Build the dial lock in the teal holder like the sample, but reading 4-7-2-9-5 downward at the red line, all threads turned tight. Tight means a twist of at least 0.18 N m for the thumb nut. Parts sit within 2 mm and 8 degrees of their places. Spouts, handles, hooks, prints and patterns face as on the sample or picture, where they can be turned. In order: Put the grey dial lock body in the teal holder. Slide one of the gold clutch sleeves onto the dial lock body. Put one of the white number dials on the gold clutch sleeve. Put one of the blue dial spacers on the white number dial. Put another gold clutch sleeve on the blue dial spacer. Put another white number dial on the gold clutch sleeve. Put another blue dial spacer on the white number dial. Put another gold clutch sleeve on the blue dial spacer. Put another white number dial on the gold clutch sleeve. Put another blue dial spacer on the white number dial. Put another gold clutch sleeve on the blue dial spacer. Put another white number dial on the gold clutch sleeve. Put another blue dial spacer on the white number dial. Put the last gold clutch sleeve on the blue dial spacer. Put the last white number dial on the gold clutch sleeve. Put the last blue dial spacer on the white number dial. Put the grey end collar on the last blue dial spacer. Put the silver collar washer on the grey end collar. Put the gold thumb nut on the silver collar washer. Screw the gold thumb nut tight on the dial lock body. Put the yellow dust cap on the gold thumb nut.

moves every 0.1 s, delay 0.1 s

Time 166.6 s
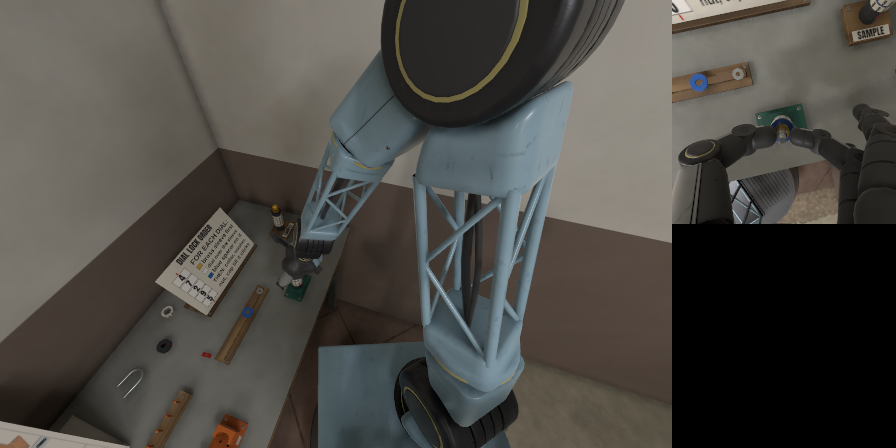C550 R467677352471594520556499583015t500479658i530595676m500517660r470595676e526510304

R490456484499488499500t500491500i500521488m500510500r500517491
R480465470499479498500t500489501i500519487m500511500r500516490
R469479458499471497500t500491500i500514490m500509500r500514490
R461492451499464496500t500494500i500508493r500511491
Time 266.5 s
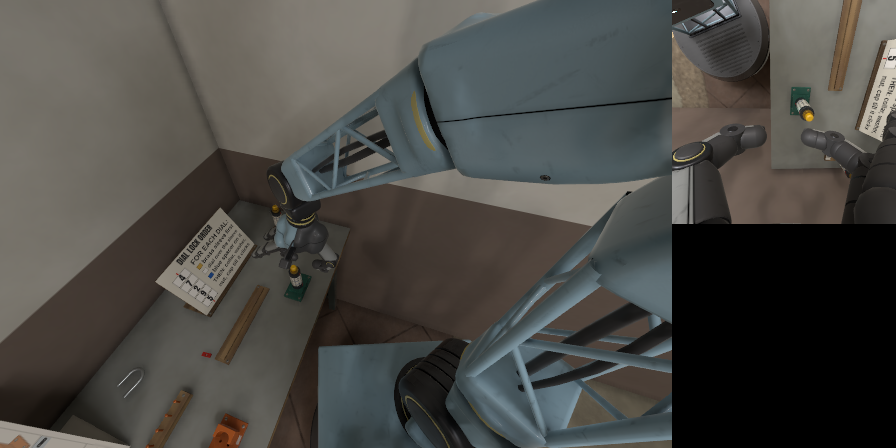C550 R480640338496600501406496534040t500467658i530625657m500531660r470624657e544501268

hold
hold
hold
hold
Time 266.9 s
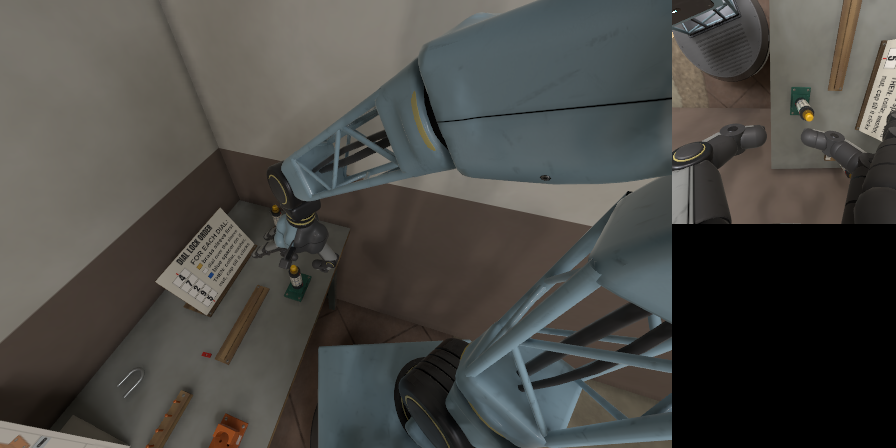C550 R480640338496600501406496534040t500467658i530625657m500531660r470624657e544501267

hold
hold
hold
hold
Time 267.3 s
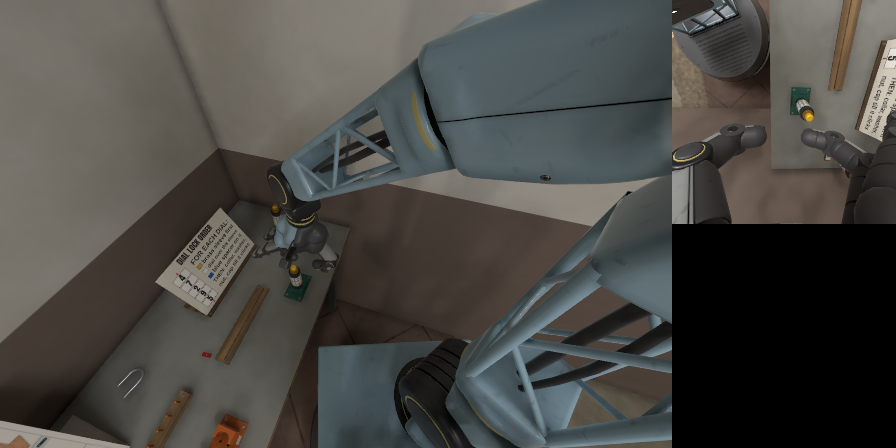C550 R480640338496600501406496534040t500467658i530625657m500531660r470624657e544501267

done
